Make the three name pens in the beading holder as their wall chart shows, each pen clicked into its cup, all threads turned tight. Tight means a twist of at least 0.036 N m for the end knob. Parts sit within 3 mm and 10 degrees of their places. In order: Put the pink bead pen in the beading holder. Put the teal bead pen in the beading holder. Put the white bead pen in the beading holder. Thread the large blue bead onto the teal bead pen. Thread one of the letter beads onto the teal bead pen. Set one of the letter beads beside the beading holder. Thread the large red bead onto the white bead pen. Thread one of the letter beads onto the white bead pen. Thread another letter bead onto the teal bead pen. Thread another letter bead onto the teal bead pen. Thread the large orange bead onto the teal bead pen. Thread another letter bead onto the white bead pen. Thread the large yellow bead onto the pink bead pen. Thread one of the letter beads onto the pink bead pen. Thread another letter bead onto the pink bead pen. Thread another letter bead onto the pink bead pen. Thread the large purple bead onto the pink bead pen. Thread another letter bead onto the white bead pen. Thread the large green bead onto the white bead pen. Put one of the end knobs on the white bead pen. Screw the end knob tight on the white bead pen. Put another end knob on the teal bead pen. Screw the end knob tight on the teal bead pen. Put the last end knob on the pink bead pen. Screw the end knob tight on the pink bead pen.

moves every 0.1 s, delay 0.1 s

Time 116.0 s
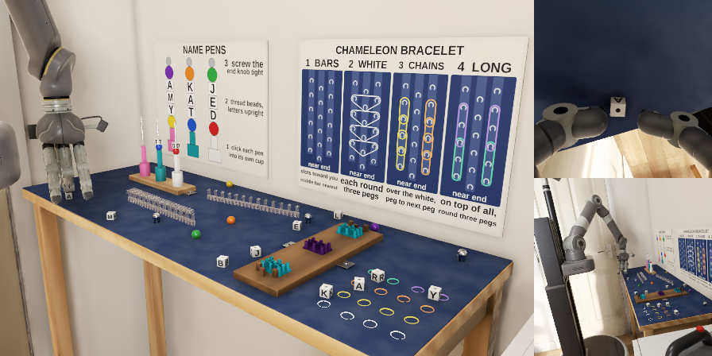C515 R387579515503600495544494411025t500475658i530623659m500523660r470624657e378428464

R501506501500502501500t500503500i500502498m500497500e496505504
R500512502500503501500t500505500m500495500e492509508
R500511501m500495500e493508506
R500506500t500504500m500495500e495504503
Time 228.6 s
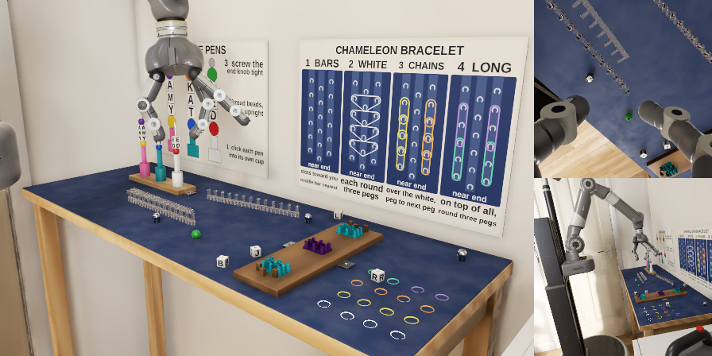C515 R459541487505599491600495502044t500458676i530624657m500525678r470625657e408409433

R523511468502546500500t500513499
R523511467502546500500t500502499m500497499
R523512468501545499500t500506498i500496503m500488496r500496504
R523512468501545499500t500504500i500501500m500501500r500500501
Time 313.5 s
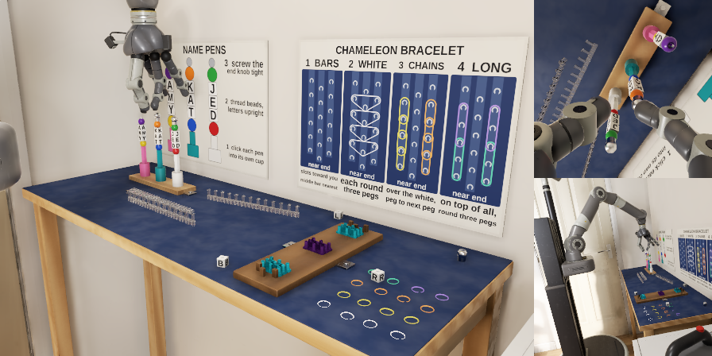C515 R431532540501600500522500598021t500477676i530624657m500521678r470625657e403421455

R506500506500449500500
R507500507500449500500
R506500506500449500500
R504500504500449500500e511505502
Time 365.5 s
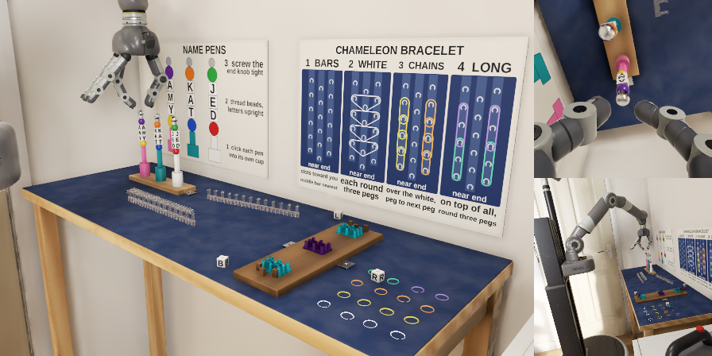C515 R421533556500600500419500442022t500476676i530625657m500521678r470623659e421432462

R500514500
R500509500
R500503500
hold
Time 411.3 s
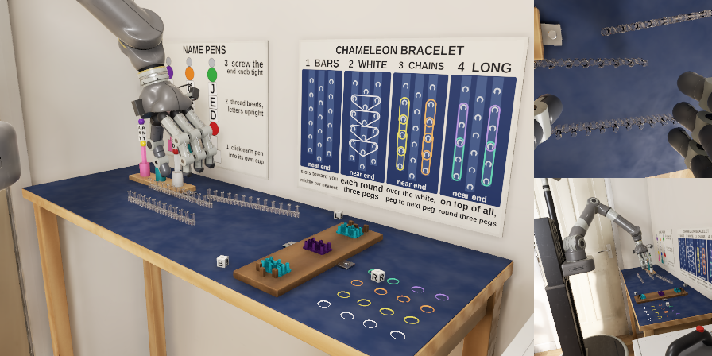C515 R455561501527596491568474432102t500432676i530555678m500556678r470556678e372431467

Rt500511500i500488500m500488500r500488500
Rt500511500i500488500m500488500r500488500
Rt500511500i500488500m500488500r500488500
Rt500510500i500488500m500488500r500488500
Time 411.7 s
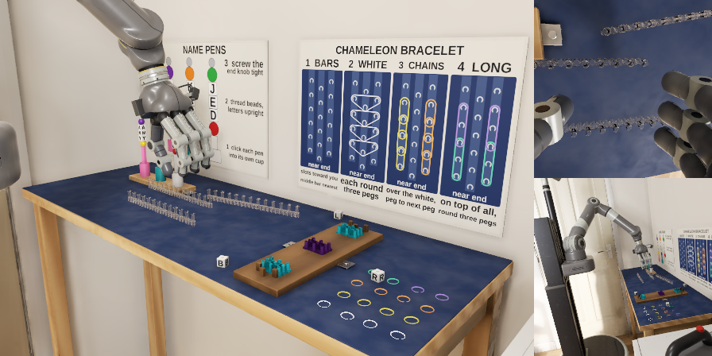C515 R455561501527596491568474432076t500443676i530541678m500542678r470542678e372431467

Rt500511500i500488500m500488500r500488500
Rt500512500i500490500m500489500r500489500
Rt500512500i500495500m500495500r500495500
Rt500512500i500496500m500496500r500496500
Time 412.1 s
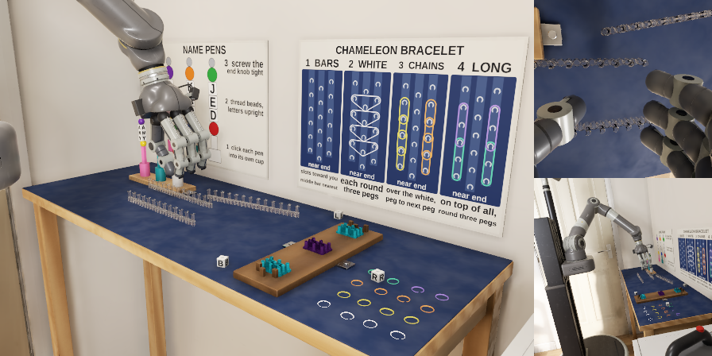C515 R455561501527596491568474432050t500455676i530527678m500528678r470528678e372431467

Rt500513500i500498500
Rt500513500m500498500r500498500
Rt500505498i500497499m500496499r500496499
Rt500504499i500499500m500499500r500499500
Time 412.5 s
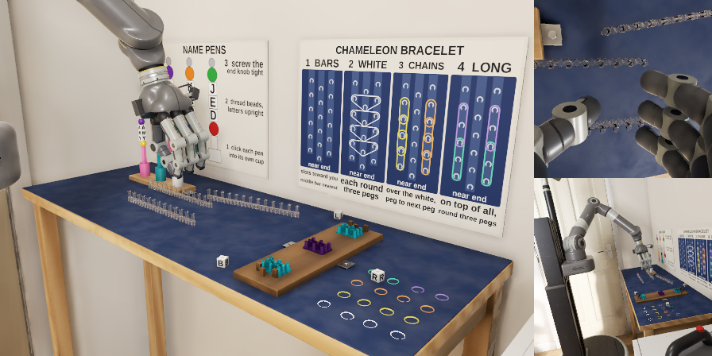C515 R455561501527596491568474432032t500469676i530524678m500524678r470524678e372431467

Rt500504499i500498500m500498500r500498500
Rt500510498i500496499m500497499r500496499
Rt500500501i500501500m500501500r500500499
Rt500500501r500502500
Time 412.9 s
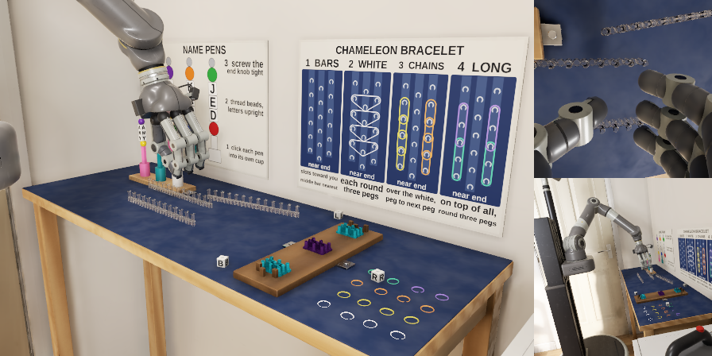C515 R455561501527596491568474432024t500475675i530521678m500522678r470522678e372431467

R500500500500501500500
R500500500500503501500
R500500500500504501500
R501500499500506501500
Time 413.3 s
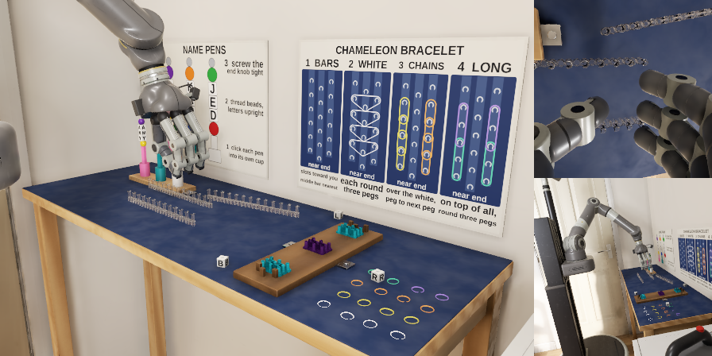C515 R455561501526596490567475430026t500475676i530523678m500523678r470523678e372432467

R500500500500507501500
R500501500500508502500
R501501500501509502500
R501501500501510502500
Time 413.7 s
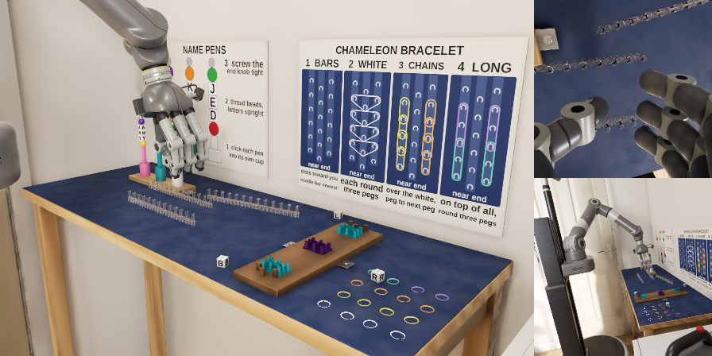C515 R455561501523597488560476424026t500475676i530523678m500523678r470523678e372433469

R500501500501511503500
R500501500501512503500
R501502501501512502500
R500502502501513502500
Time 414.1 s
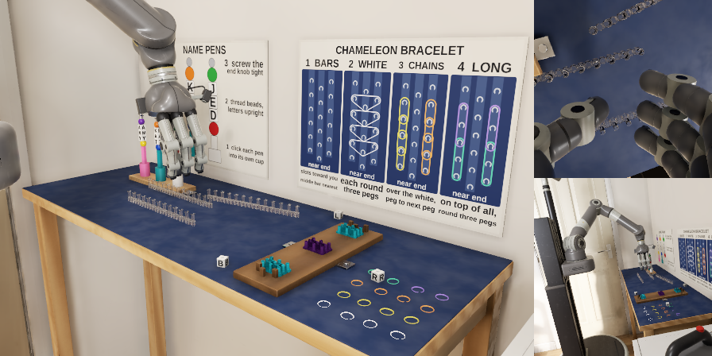C515 R455562501517598486547479414026t500475676i530523678m500523678r470523678e374435471

R500502502501514503500
R501502502502515503500
R500503503502515503500
R499503503502515503500
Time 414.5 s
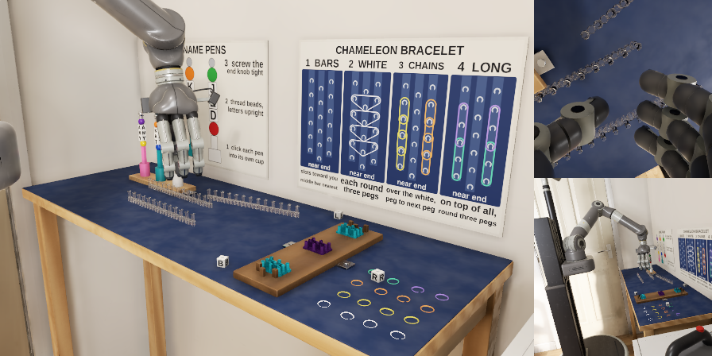C515 R455563502510598485528482406026t500475676i530523678m500523678r470523678e376438474

R500503504503515503500
R501503504503516502500
R500503504503516502500
R500503506503515502500
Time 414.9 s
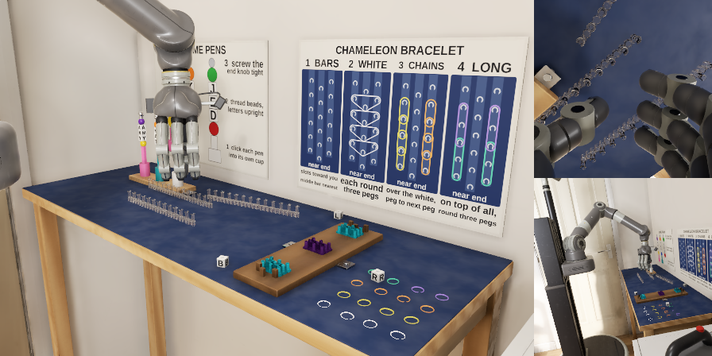C515 R454564503503599487505487401026t500475676i530523678m500523678r470523678e379441476

R500504506503515502500
R500504506503516502500
R499504506503516502500
R499504506503515501500
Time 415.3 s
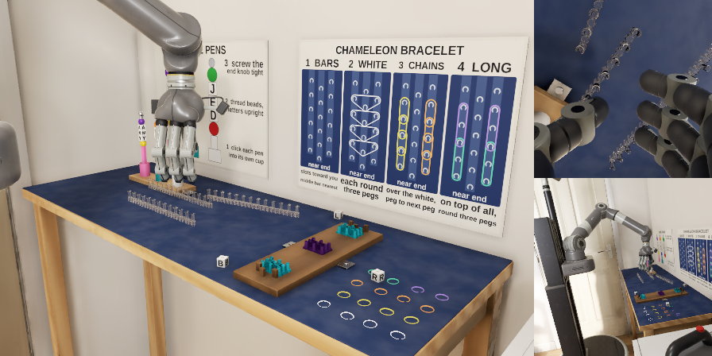C515 R454566506497600491481491402026t500475676i530523678m500523678r470523678e380443478

R499504506503514501500
R499504507503513501500
R500504507503513501500
R500504506503513501500
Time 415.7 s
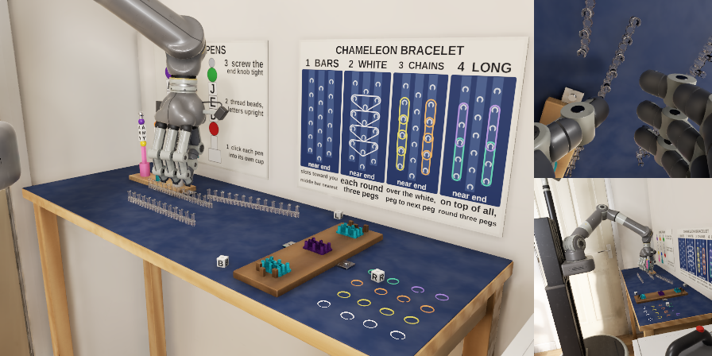C515 R453568509494600496460494408026t500475676i530523678m500523678r470523678e381446479

R499504506503512500500
R499503506503511500500
R499503506502510500500
R499502505502508500500
